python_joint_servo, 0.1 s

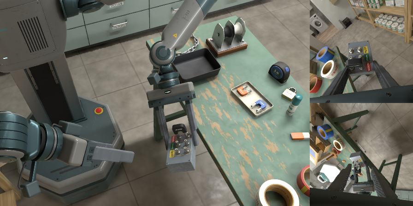R joints 74 -1 -35 82 77 -99 118, 639 153 276, -1 69 -73, -75 -48 -45, 61. L joints -43 117 25 137 25 -48 -112, 602 344 130, 79 -9 -61, -39 -84 -38, 70. Torso joints 587. Camera 979 105 905, -56 23 -80, 38 92 0
right.servo_j([1.288, -0.012, -0.609, 1.438, 1.338, -1.723, 2.065])
right.gripper.move(0.061)
left.servo_j([-0.756, 2.042, 0.442, 2.397, 0.428, -0.837, -1.958])
left.gripper.move(0.070)
torso.move(0.587)

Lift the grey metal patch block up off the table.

right.servo_j([1.349, -0.116, -0.719, 1.331, 1.278, -1.706, 1.895])
left.servo_j([-0.820, 2.152, 0.471, 2.304, 0.334, -0.664, -2.028])
left.gripper.move(0.060)
